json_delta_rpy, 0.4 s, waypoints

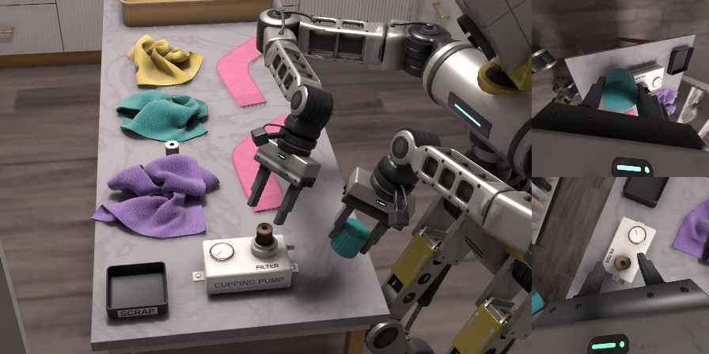R 466 -81 971, 47 16 -87, 32 -95 0, 58. L 383 71 997, 37 -17 -91, 73 -56 40, 51. Base. Camera 948 860 1902, -35 -69 -63, -90 43 2

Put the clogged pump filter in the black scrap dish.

{"right": {"position": {"x": 0.0, "y": 0.2, "z": -10.3}, "rotation": {"roll": 0.1, "pitch": 0.0, "yaw": -0.1}, "grip": 0.50}, "left": {"position": {"x": -0.1, "y": -0.1, "z": 0.0}, "rotation": {"roll": 0.2, "pitch": -0.5, "yaw": 0.0}, "grip": 0.37}, "base": {"forward": -0.2, "left": 0.0, "turn_left": 0.0}}
